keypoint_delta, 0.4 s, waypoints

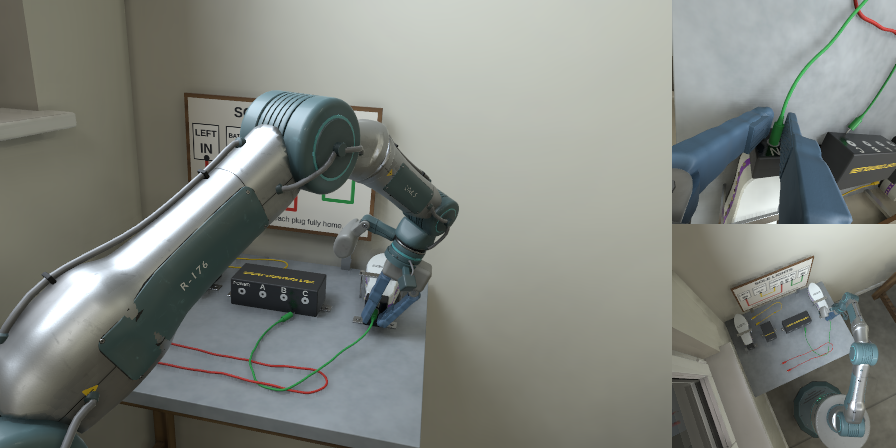R 96 484 830, -35 93 7, -91 -35 20, 15. Base. Camera 521, 2 34 94, 100 -6 0

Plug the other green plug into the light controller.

R499499499511504500492497503 B501501500
